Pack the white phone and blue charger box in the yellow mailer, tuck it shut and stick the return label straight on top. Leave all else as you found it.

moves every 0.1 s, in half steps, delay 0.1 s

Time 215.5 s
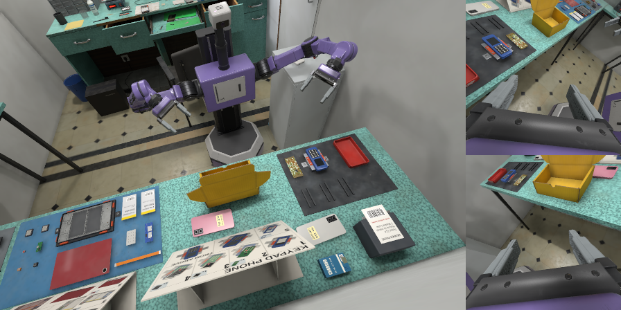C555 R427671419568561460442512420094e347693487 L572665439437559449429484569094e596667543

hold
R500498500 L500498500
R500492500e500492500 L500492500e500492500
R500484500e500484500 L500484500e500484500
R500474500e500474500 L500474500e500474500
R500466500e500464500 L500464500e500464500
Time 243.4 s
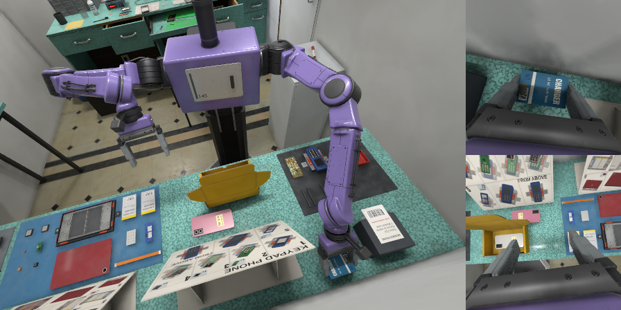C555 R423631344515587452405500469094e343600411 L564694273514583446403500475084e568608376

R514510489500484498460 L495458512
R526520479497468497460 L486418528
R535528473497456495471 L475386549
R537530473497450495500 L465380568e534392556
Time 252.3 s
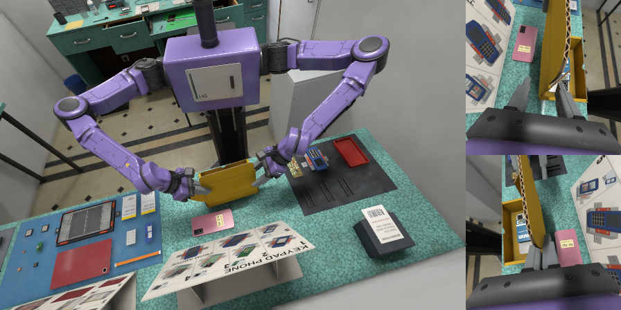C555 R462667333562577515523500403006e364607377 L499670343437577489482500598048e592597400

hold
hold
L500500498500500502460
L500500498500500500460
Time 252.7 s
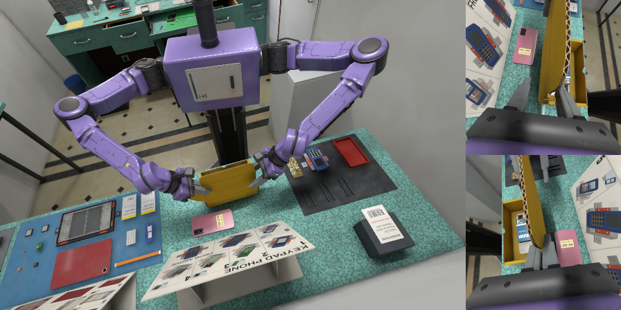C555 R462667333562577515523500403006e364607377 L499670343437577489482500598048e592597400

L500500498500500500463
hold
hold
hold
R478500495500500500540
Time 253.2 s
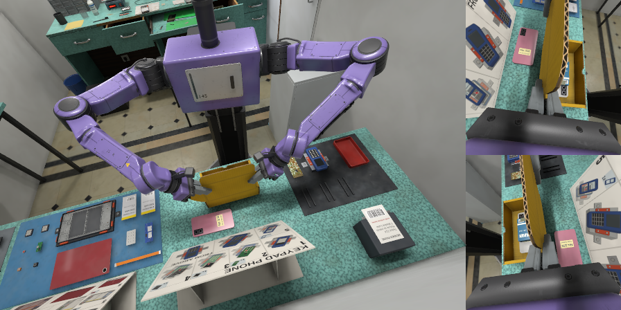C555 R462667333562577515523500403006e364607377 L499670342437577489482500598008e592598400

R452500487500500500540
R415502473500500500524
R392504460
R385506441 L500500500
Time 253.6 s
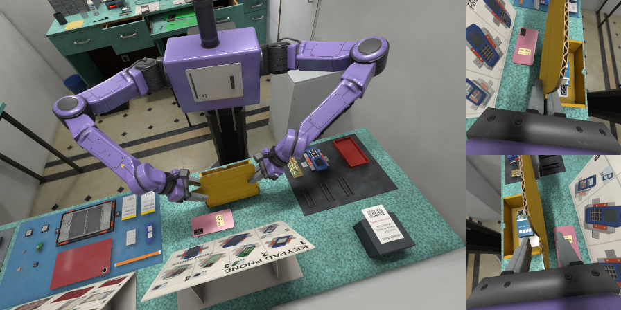C555 R454667331563577515523500403048e360608380 L499670342437577489482500598008e592597400

R397508428
R437510422
R479512427
R522510454
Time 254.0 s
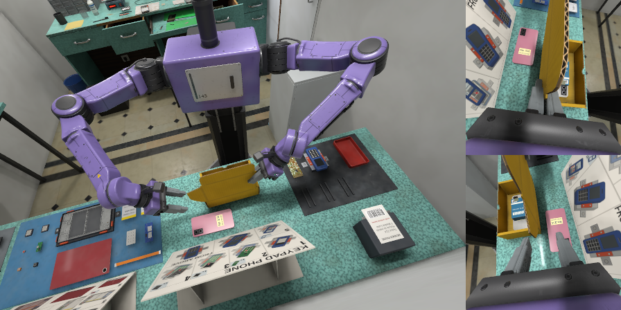C555 R439668320563576515523500403048e361609380 L499670342437577489482500598008e592598400

R545510483
R541510517
R526510539
R509508555
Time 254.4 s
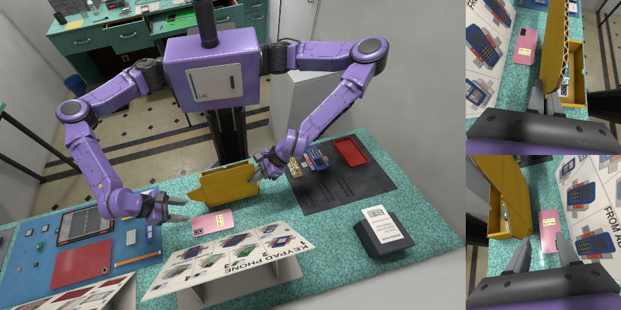C555 R445670317562577515523500403048e364610377 L499670342437577489482500598008e592597400

R500504562
R504502563
R515502562
R529502555500494500500
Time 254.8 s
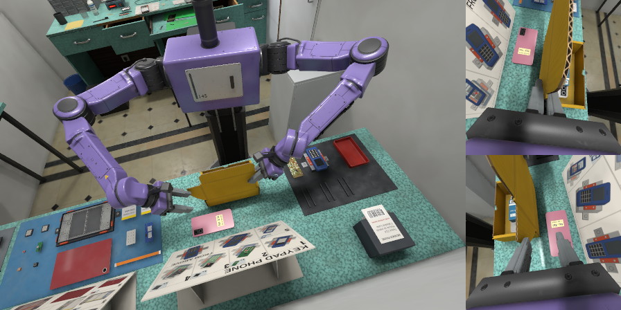C555 R445670326562577514523500403047e359610382 L499671343437577490483500599008e592598400

R544500547502490500500
R557500534502490500500
R568498525
R573498512
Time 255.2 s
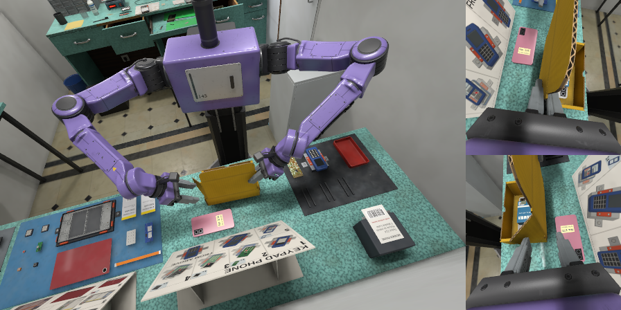C555 R452671333561577517527500404048e360609380 L499671342437577489483499598008e592598400

R571500504
R553500498
R533500499
hold
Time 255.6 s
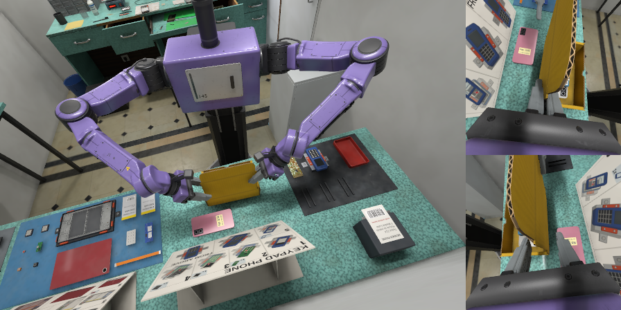C555 R462671334561577518528501404048e365609376 L499671342437577489483500598008e592598400

hold
R502500500
R502500500500500500460
R501500498500500500460
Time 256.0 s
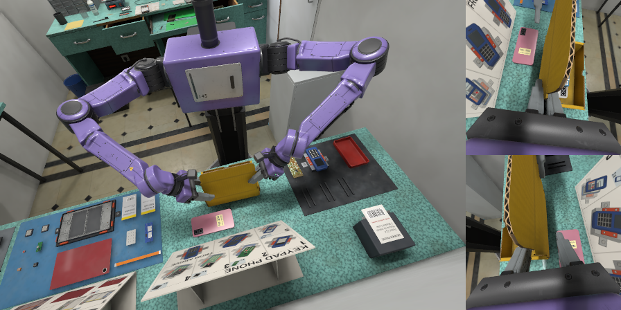C555 R462670334561577518528500404047e366609376 L499671342437577489482500598008e592598400

R500500498500500500466
R500500500
hold
hold
L500500500498500500516
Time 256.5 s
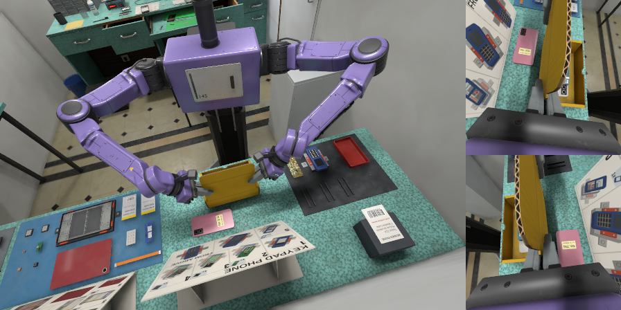C555 R463670334561577518528500404008e366609375 L499671342437577489482500598008e592597400

hold
hold
hold
L504496501
L513488503
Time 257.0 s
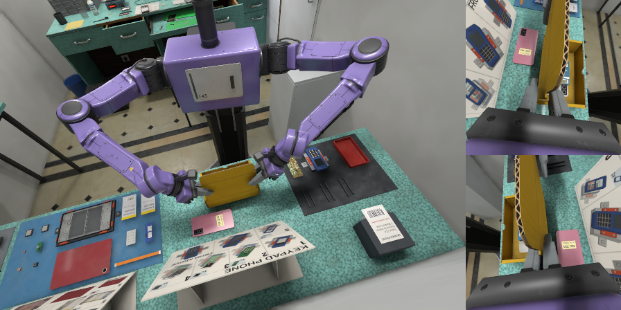C555 R463670334562577518528500404008e366609375 L499671342437576488482500598024e592598400

L529476508
L542466511
L550458513
L555454514e528500557
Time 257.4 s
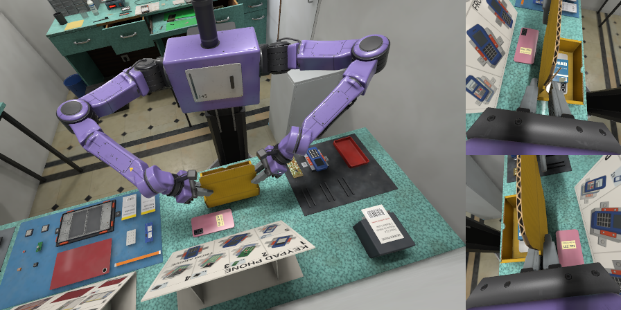C555 R463670334562577518528500404008e366609376 L503667343437576488482501598024e596598406

R499502506491500498500 L546458512502494500500
R495502514478500495500 L530468505504480499500
R493504522465500492500 L512474499505468497476
R492506527458498489500 L495472495505460497500
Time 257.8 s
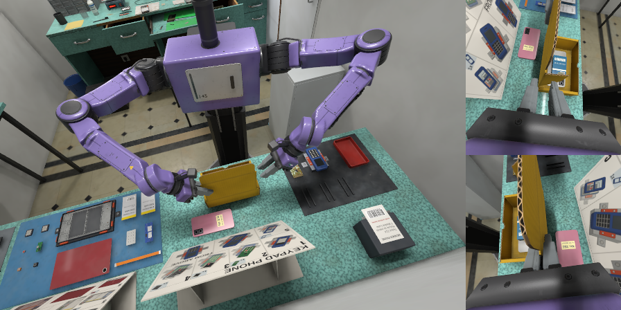C555 R462671335563577513528494404008e362609378 L510661345437577485477500597024e599597413

R490508529454498488500 L477466499505456495500
R490510529454498488500 L461462509505456495500
R490512529454500488500 L444462525505456495500
R490514529454500488500 L429466539505456495500
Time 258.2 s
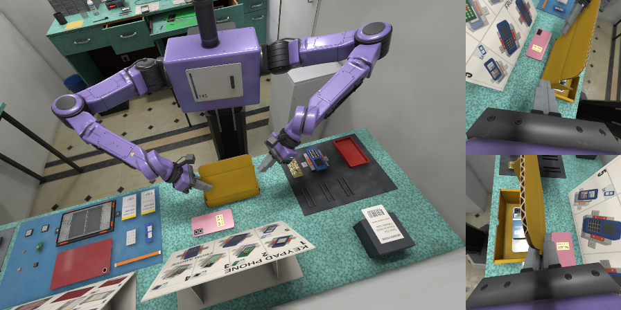C555 R461671339567574494527469409008e355610386 L507656345445579474455498589000e597590414

R490518527454500488500 L416472553505454495500
R492520527454500488500 L407482559505454497500
R491520525454498488500 L402492564505454497500
R491522525454498488500 L401504567505454497500
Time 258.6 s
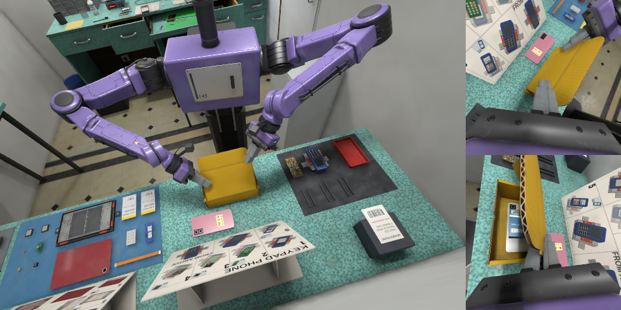C555 R460674343571566476524445420008e349613393 L494651353455581463435498576000e586575409

R493524524454498488500 L402518564505454497500
R495524524454498486500 L404530564503456497500
R497524521458498487500 L412538556503456497500
R496520517465498490500 L424542545503456497500
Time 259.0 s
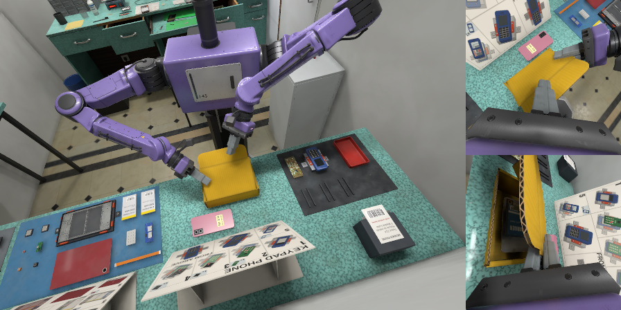C555 R460677347575553461520425437008e345621401 L479654363468584455418499558000e564562399

R497516513474500494500 L441536530506454499500
L458530520506454499500
L472522513504462499500
L484520512
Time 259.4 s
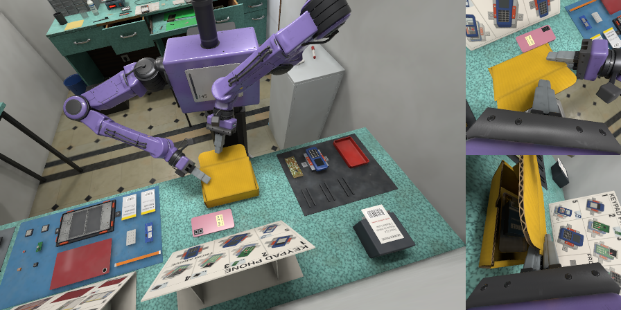C555 R459679348577545454517416448008e344627405 L470660368481585451407500536000e545561392

L492522516
L495528522
L495534524
L495540522
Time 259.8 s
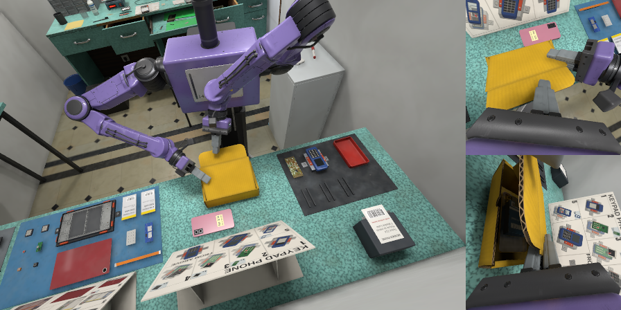C555 R459679349577544454517416448008e344627405 L468663371485585450404500529000e539562390

L496544517
L498548511
L501552504502500500500
L503550495
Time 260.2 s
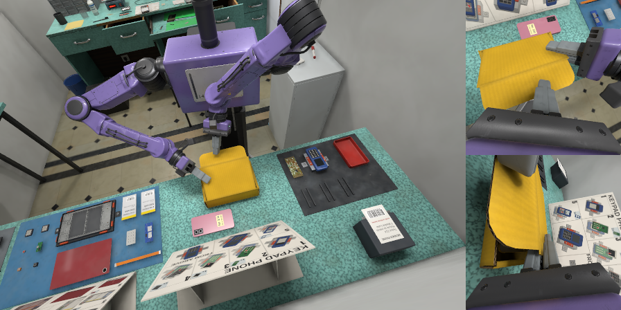C555 R459679349577544453517416449008e344627405 L467670373484585450404500529000e534564387

L505550488
L506548482
L509544475
R500498500 L511540469
